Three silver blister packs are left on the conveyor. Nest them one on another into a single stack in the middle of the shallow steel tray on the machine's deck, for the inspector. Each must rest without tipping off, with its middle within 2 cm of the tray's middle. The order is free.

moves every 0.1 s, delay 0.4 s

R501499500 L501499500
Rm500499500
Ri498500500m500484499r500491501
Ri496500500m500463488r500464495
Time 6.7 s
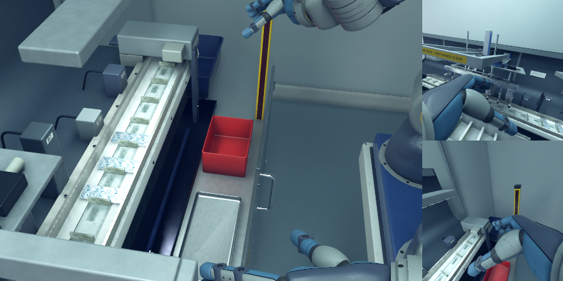C541 R516595448419557511514500599081t513490603i518589604m503590605r489590602e621528405 L509584309447546572584515552081t513510603i518411604m503411605r489410602e592526346

Ri496500500m501453468r502446473
Ri497500500m502464463r502456456
Rm501484473r502480460
Rm501496488r501497478
Rm500498494
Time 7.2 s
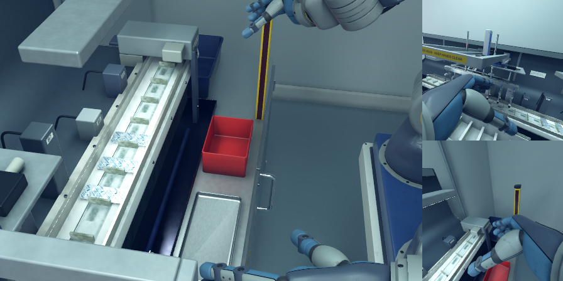C541 R516594448419557511514500599073t513490603i515589604m503562599r489566601e621528405 L509584309448546572584515552081t513510603i518411604m503411605r489410602e592526346

Rt500501500i500499500m500499496r500500497
R498501498501498499500t500508501i499491500m500500497r500500499
R492502495503494496500t500512496i500487494
R483505490507487492500t500515490i500485488
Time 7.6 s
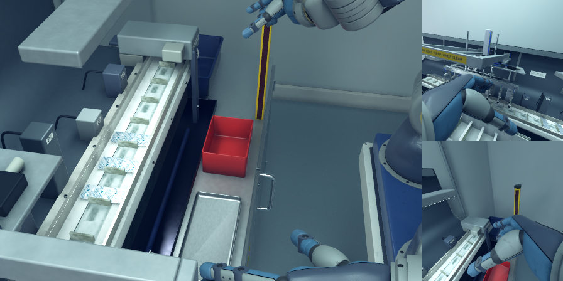C541 R516594448419557511514500599061t513490603i513589604m505537566r492534557e621528405 L509584309448546572584515552081t513510603i518411604m503411605r489410602e592526346

R474509485510480487500t500513487i500489488
R470512482512476485500t500509494i500497499
R470514480513474485500t500514498i501488497m500500498r500500498
R472516480513474485500t500502498i500499499m500500499r500500499
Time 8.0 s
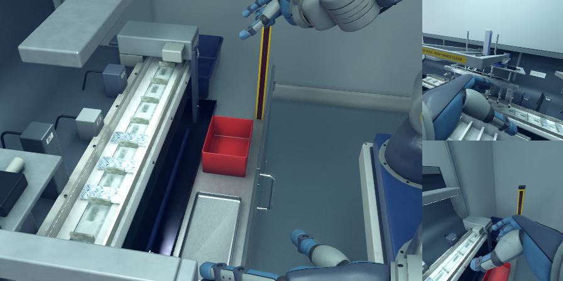C541 R514595447420560508507496600044t513500603i513576602m505537563r492534556e619528405 L509584309448546572584515552081t513510603i518411604m503411605r489410602e592526346

R473517480513473485500t500508498i501490495m500500498r500500499
R476517480513472486500t500494497i500505498m500500501r500500501
R478518480513472487500t500495498
R481519480512472488500
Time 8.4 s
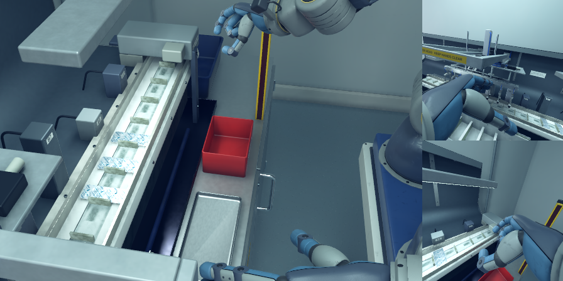C541 R501602438436576494469481593023t513514594i513564594m505537562r492534555e609526410 L509584309448546572584515552081t513510603i518411604m503411605r489410602e592526346

R483519480512471489500
R485518482512471491500
R487517483511470492500
R489517484511470492500
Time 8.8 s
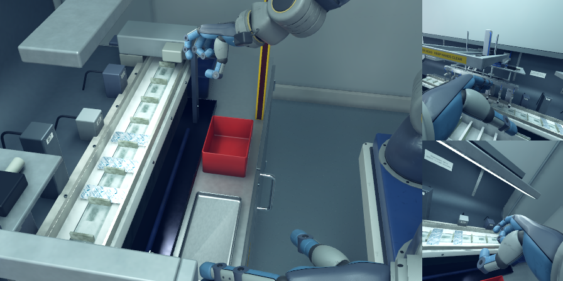C541 R491611430458590488430476567028t513511591i513567591m505537562r492534555e596526415 L509584309448546572584515552081t513510603i518411604m503411605r489410602e592526346

R490516486512469493500
R491515488511468495500
R492513491510469497500
R493512492510469499500
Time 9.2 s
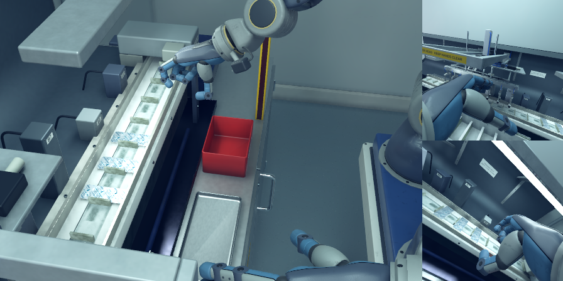C541 R485619422477597490406480526030t513510591i513568591m505537562r492534555e585528420 L509584309448546572584515552081t513510603i518411604m503411605r489410602e592526346

R494511494510468501500
R495509498510468502500
R495507501510468504500
R495506504510468506500e489526540
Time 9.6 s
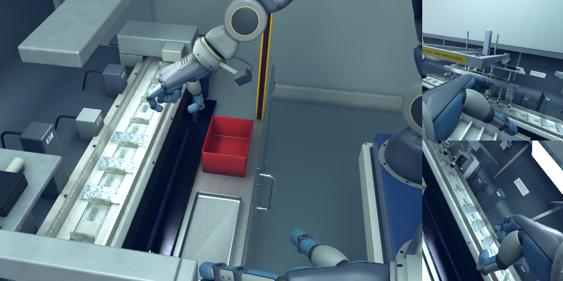C541 R481626418487599498403487477030t513510591i513568591m505537562r492534555e576533435 L509584309448546572584515552081t513510603i518411604m503411605r489410602e592526346

R495505507510469507500e491528538
R494504510510470509500e492531538
R493503515510470510500e495533538
R494501517509474510500
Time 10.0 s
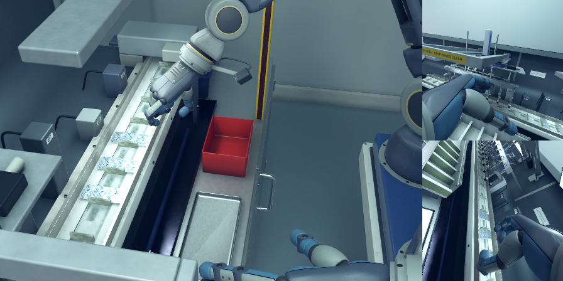C541 R478630417482598506426490433030t513510591i513568591m505537562r492534555e570542454 L509584309448546572584515552081t513510603i518411604m503411605r489410602e592526346

R495500515507479509500
R497500511505486507500
R499500506503493504500
R500499502502497502500
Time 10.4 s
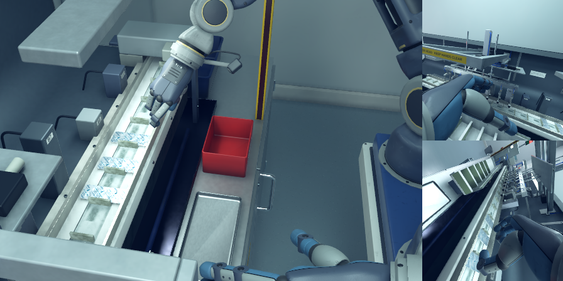C541 R474632423465593509464496407030t513510591i513568591m505537562r492534555e567555470 L509584309448546572584515552081t513510603i518411604m503411605r489410602e592526346

hold
hold
hold
hold
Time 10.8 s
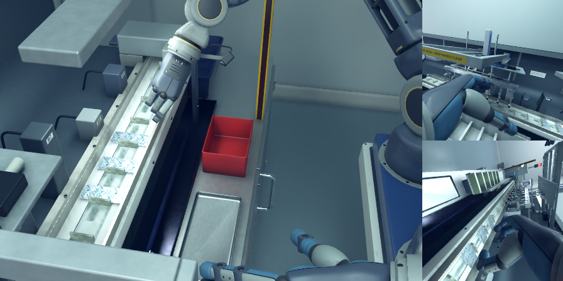C541 R473632427455589508482500402030t513510591i513568591m505537562r492534555e567563478 L509584309448546572584515552081t513510603i518411604m503411605r489410602e592526346

R501499500
hold
hold
R502498500
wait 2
R501500500
R499502500499500498500
R496506501499500495500
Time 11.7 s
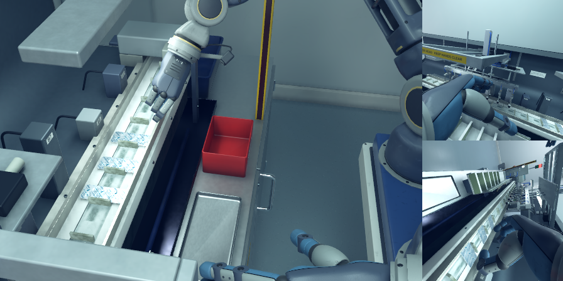C541 R473632427455589509482500402030t513510591i513568591m505537562r492534555e567563478 L509584309448546572584515552081t513510603i518411604m503411605r489410602e592526346

R491512503498500491500
R487517504498500487500
R485520504498500485500
R486521505497500485500
R489523504498500488500
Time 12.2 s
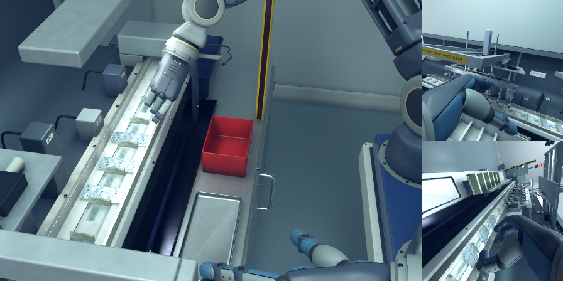C541 R472633427458591508482500402030t513510591i513568591m505537562r492534555e565565478 L509584309448546572584515552081t513510603i518411604m503411605r489410602e592526346

R492523503499501491500
R495522501
R498521500500500499500
R500516500
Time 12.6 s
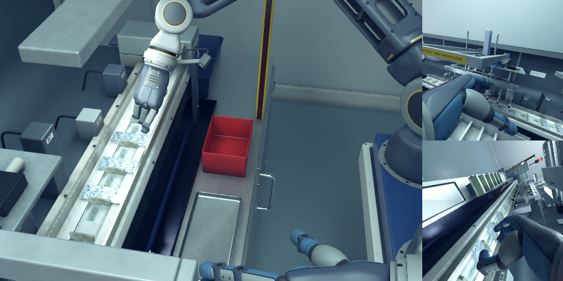C541 R466642429478598504482500402030t513510591i513568591m505537562r492534555e553574476 L509584309448546572584515552081t513510603i518411604m503411605r489410602e592526347

R501510500
hold
R502504500
Ri499501501
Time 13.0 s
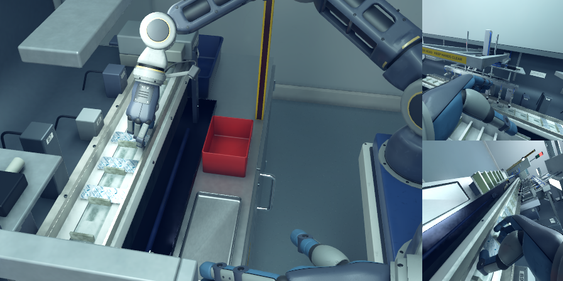C541 R464653430487599503481500402030t513510591i513568591m505537562r492534555e546581475 L509584309448546572584515552081t513510603i518411604m503411605r489410602e592526347

hold
Rt501504500i500496501
Rt501505500
Ri500495501
Rt501504500i500496501
R501503501i501496501
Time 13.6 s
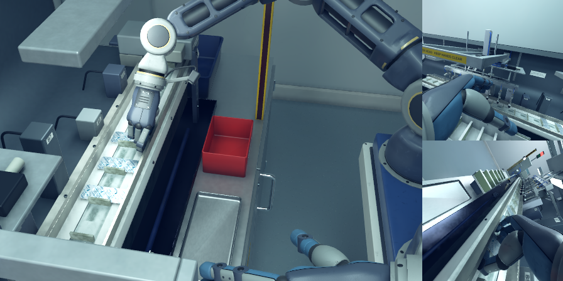C541 R464654430486599503481500402029t512510591i513568590m505537562r492534555e546582475 L509584309448546572584515552081t513510603i518411604m503411605r489410602e592526346

Ri501496501
Rt500502500i500496501
Rt500498500i500501501
Rt500501500i500499500m500500499r500500499
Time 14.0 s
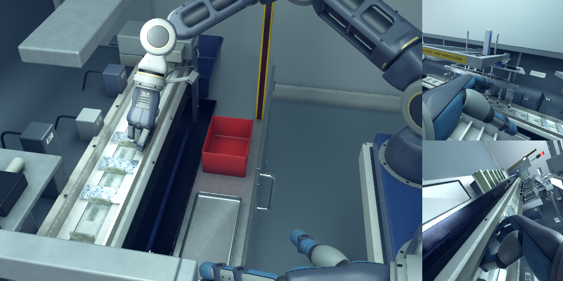C541 R464655430486599503481500402021t513516590i514562590m505537562r492534555e546582475 L509584309448546572584515552081t513510603i518411604m503411605r489410602e592526346

Rt500502500i500498500m500500497r500500497
Rt500503500
Ri500497501m500500497
Rm500500497r500500498
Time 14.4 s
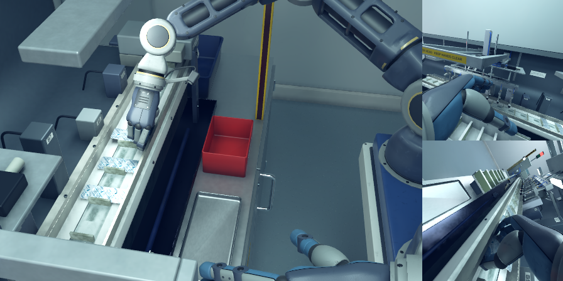C541 R464655430487599503481500402019t513516590i514559590m505537562r492534555e546582475 L509584309448546572584515552081t513510603i518411604m503411605r489410602e592526346

hold
hold
R502495501500500501500m500500497r500500498
R503486501500500502500
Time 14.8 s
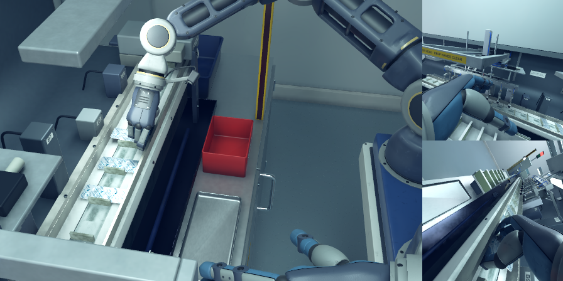C541 R464655430487599503481500402019t513517590i514560590m505537559r492534553e546582475 L509584309448546572584515552081t513510603i518411604m503411605r489410602e592526346

R506471499501500504500t501503499i501495499r500501498
R512462495501500507500t500501500i500496499
R524471487502500512500m500500501r500501500
R536487478503500516500m500500502r500500501
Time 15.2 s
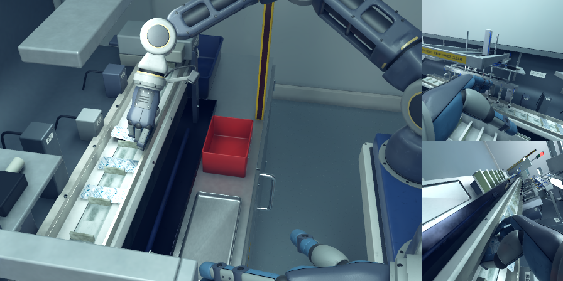C541 R464654430486599503481500402018t513517590i514560591m505537556r492534551e546582476 L509584309448546572584515552081t513510603i518411604m503411605r489410602e592526346

R542497473503500518500
R542502472503500518500
R540508474503500518500
R537513475503499517500
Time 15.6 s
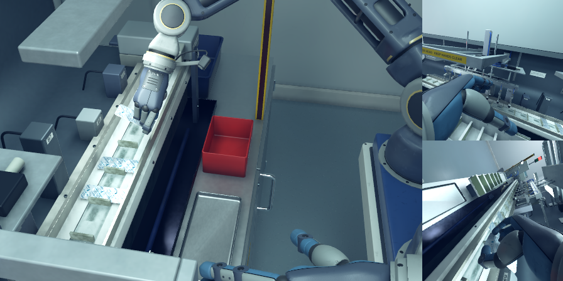C541 R469642428475597505481500402018t514518591i514559592m505537555r492535549e555571476 L509584309448546572584515552081t513510603i518411604m503411605r489410602e592526347

R534517477502499515500
R530520480501500511500
R524523483500500500500
R519527485498500488500
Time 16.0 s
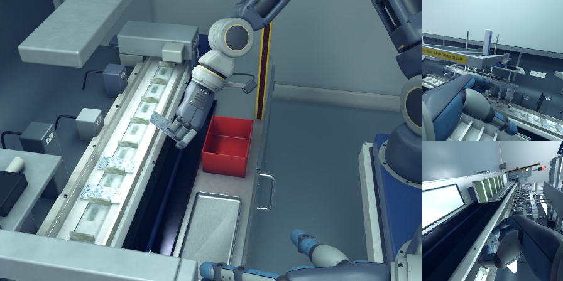C541 R485642416450586510481500402018t514517591i514559592m505537556r492535550e569557474 L509584309448546572584515552081t513510603i518411604m503411605r489410602e592526346

R516531488497500483500
R513535490497500482500
R510540491497500482500
R507543493497500482500
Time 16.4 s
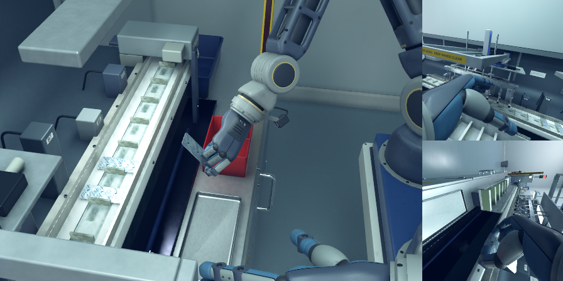C541 R497651408440579511482500402018t514517591i514559592m505537556r492535550e566551465 L509584309448546572584515552081t513510603i518411604m503411605r489410602e592526346

R506544494497500482500
R505541495497500484500
R504531496498500488500
R503519498499500492500
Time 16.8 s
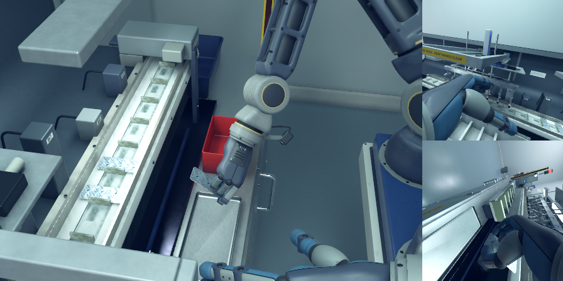C541 R503667403462592507482500402018t514517591i514559592m505537556r492535550e555560466 L509584309448546572584515552081t513510603i518411604m503411605r489410602e592526346

R502509499
R500503500500500499500
hold
hold
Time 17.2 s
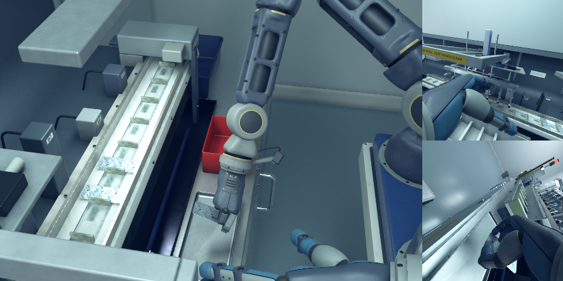C541 R506685400485599503482500402018t514517591i514559592m505537556r492535550e543575468 L509584309448546572584515552081t513510603i518411604m503411605r489410602e592526347

hold
R501502499499500497500
R500506498499500494500
R498511498498500489500
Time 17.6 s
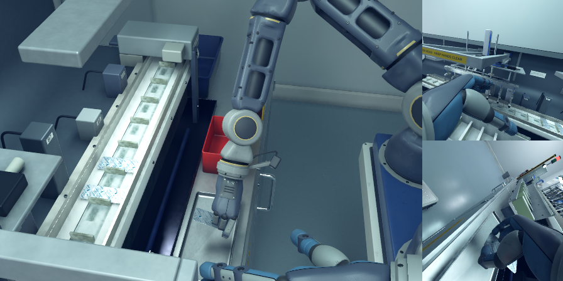C541 R506688400488599502482500402018t514517591i514559592m505537556r492535550e542578468 L509584309448546572584515552081t513510603i518411604m503411605r489410602e592526346

R497514497497501486500
R498516497498501487500
R499516498499500491500
R500514499499500496500
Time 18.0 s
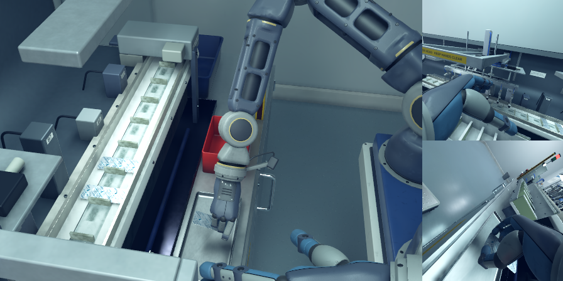C541 R506690400495600501482500402018t514517591i514559592m505537556r492535550e541580469 L509584309448546572584515552081t513510603i518411604m503411605r489410602e592526346

R500510500
hold
hold
R501500500
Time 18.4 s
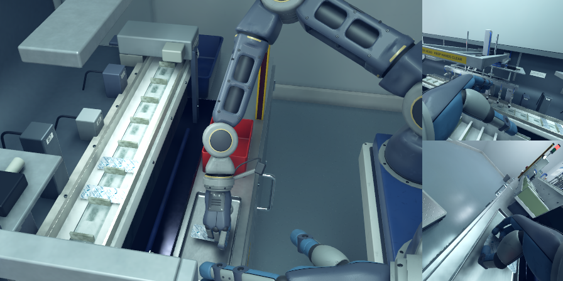C541 R506697399512599498481500402018t514517591i514559592m505537556r492535550e536590469 L509584309448546572584515552081t513510603i518411604m503411605r489410602e592526346

hold
Rt499501499i500497499
Rt500501500i500499500
Rt500499500i500501500
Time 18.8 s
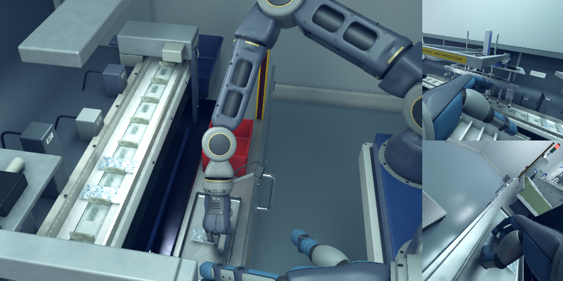C541 R506699399512599497481500402018t514517591i514559591m505537556r492535550e535593469 L509584309448546572584515552081t513510603i518411604m503411605r489410602e592526346

Rt500497500i500503500
Rt499494500i499506500
Rt499494500i499508500m500500503r500499502
Rt499495500i499505500m500500504r500499504
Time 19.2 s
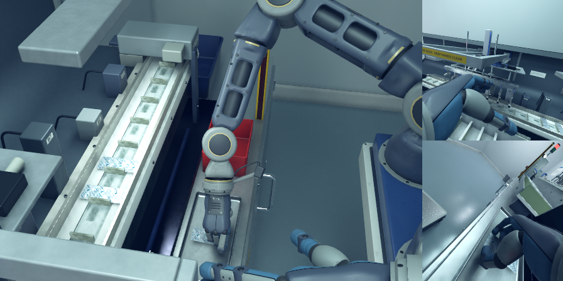C541 R506699399512599498481500402018t514517591i514559591m505537556r492535550e535593469 L509584309448546572584515552081t513510603i518411604m503411605r489410602e592526346

Rt499497499m500500504r500499504
Rm500500503r500500503
Rm500500502
Rr500500501
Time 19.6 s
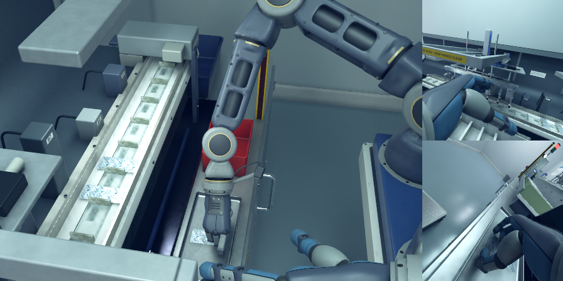C541 R506699399512599498481500402027t513512591i513566591m505537558r492534551e535593469 L509584309448546572584515552081t513510603i518411604m503411605r489410602e592526346

Rm500500501
hold
R500498500t500498500i500502500
R500492500
R500484500t501499500
R500474500501500506500t501500500
R498467501502500512500
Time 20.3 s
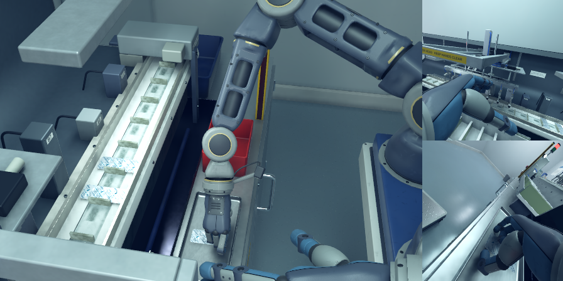C541 R506699399512599498481500402029t512510591i513567591m505537562r492533555e535593469 L509584309448546572584515552081t513510603i518411604m503411605r489410602e592526346

R497465502503500515500t500501500
R497464501503500516500
R496464501503500517500
R495465502503500517500
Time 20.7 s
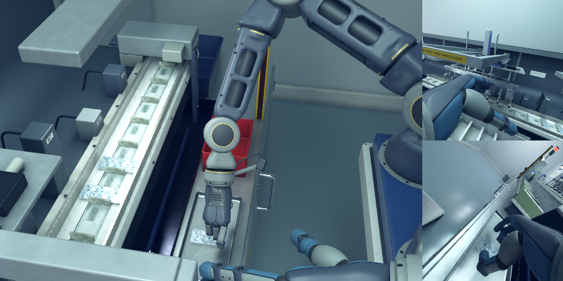C541 R505691399506600499481500402031t513509591i513569591m505537562r492533555e538587469 L509584309448546572584515552081t513510603i518411604m503411605r489410602e592526346

R495466502503499517500
R494466502503499517500
R493468502503500517500
R492469502503500518500
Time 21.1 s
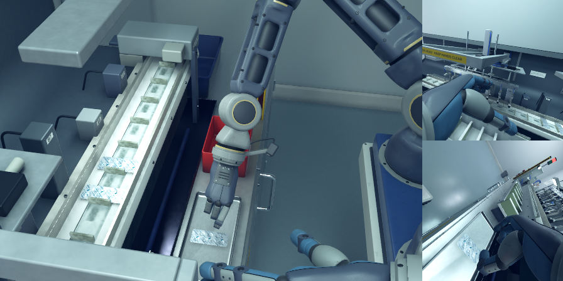C541 R502675400481598504481500402030t513510591i513569591m505537562r492533555e546570467 L509584309448546572584515552081t513510603i518411604m503411605r489410602e592526346

R491471503503500518500
R490472504503500517500e515485495
R488474504503500517500e513489496
R485475504502500515500e511491496
